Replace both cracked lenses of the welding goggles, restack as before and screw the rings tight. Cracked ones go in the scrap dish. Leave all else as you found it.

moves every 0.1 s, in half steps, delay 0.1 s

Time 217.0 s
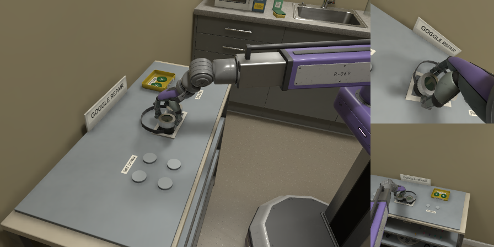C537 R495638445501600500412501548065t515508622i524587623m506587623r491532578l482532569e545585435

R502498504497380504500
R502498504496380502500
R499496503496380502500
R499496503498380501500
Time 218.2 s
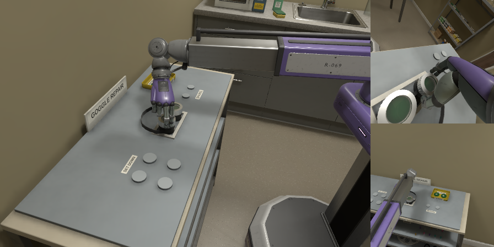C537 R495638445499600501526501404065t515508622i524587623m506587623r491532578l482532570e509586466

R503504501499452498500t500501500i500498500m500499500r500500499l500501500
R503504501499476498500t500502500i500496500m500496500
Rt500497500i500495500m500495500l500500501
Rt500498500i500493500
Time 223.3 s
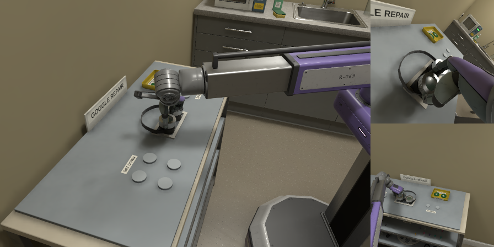C537 R495640445500600500514500599052t514514622i524581623m507581623r492529564l483531556e520587420

R501498502500584500500t503526493
R503498501500574500500
R503498501500550500500
Rt509527493i496486499m499481495
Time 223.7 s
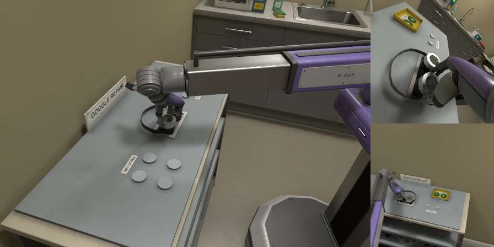C537 R494640445499600500558500581052t510514622i525581623m507582623r492529564l483531556e507587422

hold
hold
R503498501499498498500t507521496i497489500m499485497
R503498501500494500500t502507499i499496500m499495499r500500499
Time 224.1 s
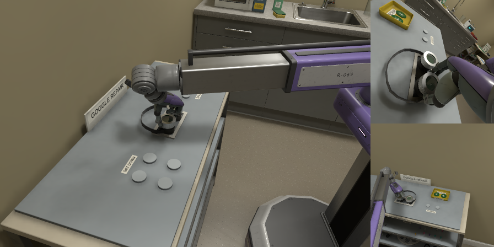C537 R494640445499600500566500575052t512514622i524581623m508582623r492529564l483531556e504587424

R503498501500494500500t499500500i501500500m500501500r500499500
R504498500500494500500t499500500i501501500r499500500
R503498501t499500500i500501500m500501500r500500499
Rt499500500m500501500r500500499
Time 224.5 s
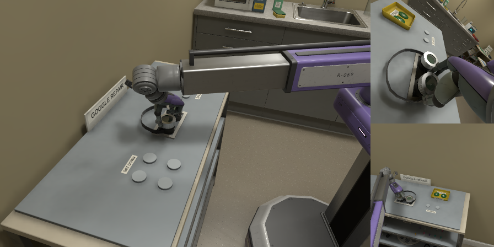C537 R495640445500600500564500577055t512512622i525582623m507583623r492528565l483531556e505587423

Rt500498500i499502500m500503500
Rt501495500i499505500m500505500r500500503l500499504
Rt502496500m499504500l499500505
Rt503498500i499502500m499502500r499502508l499500509
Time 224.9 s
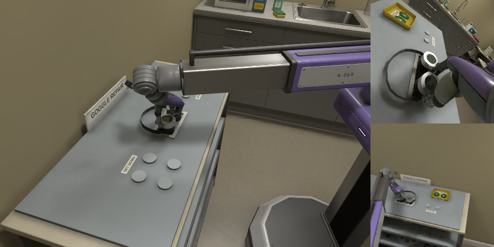C537 R495640445500600500563500577063t512509622i524586623m507587623r492528566l483531558e505587423

Rm499500500r499501506l500500505
R502498504l500501508
Rr500501503l500501506
Rr500501503l500502506
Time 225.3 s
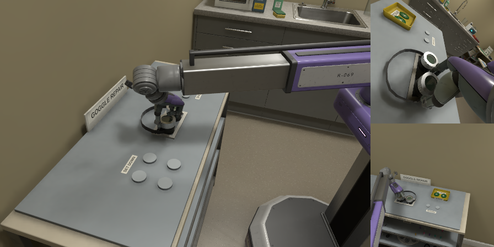C537 R495640445500600500563500578064t514508622i524587623m506588623r491529574l482531566e505587423

Rr500501503l500501502
Rr500501502l500501502
hold
R501494502
R501486502
R503470501500498500500
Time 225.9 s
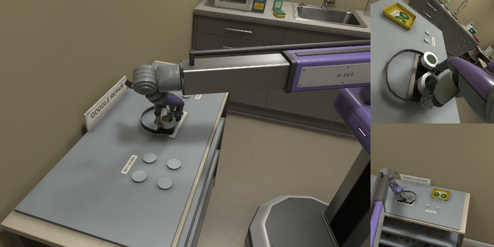C537 R495640445500600500563500578064t515508622i524587623m506588623r492531578l482532570e505587424

R504454503500494500500
R507448505500480500500t500496500i500504499m500504500
R514454509500460500500t500492500i500508499m500508500
R521464514500436500500m500507500
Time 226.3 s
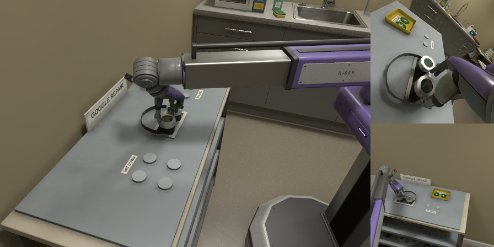C537 R495633446500600500559500580066t515507622i524588623m506588623r492531578l482532570e507581423

R525472518501414502500
R530476523501398502500
R533478524501388502500
R533478524500386500500
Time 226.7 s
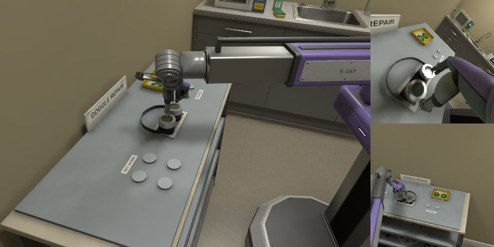C537 R499627448500600500513500599080t514500622i524595622m506595623r492531578l482532570e524576423

R533476524500384500500
R531478524499386503500
R531478524499390503500
R527480522499404503500
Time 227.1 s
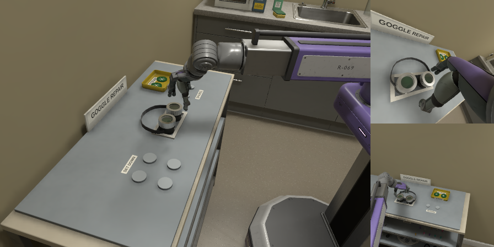C537 R504623453501600500442501581080t514500622i524595622m506595623r492531578l482532570e548573433

R523484517499424503500
R515488512499444503500
R511492508499462503500
R507494505498476501500
